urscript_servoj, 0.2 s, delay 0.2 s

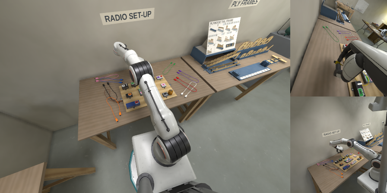R joints -12 58 48 -72 108 95, 790 -6 79, 15 -9 -98, -32 -95 4, 0, tips 24 51 154, 26 81 157, 9 64 91, -15 60 81, -31 59 73. Torso joints 508. Base. Camera 14 139 714, 57 -15 -81, -25 -97 0
servoj([-0.2067, 1.0104, 0.8373, -1.2633, 1.8823, 1.6569])
rq_move(254)
set_thumb([0.024, 0.051, 0.154])
set_index([0.026, 0.081, 0.157])
set_middle([0.009, 0.064, 0.091])
set_ring([-0.015, 0.060, 0.081])
set_little([-0.031, 0.059, 0.073])
set_torso([0.508])
set_base([0.000, 0.000, 0.0000])

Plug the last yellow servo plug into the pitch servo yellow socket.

servoj([-0.2473, 0.8144, 1.1441, -1.3039, 1.6224, 1.6443])
rq_move(255)
set_thumb([0.026, 0.057, 0.151])
set_index([0.027, 0.074, 0.154])
set_middle([0.009, 0.064, 0.090])
set_ring([-0.015, 0.061, 0.080])
set_little([-0.030, 0.059, 0.073])
set_base([0.000, 0.000, -0.0001])
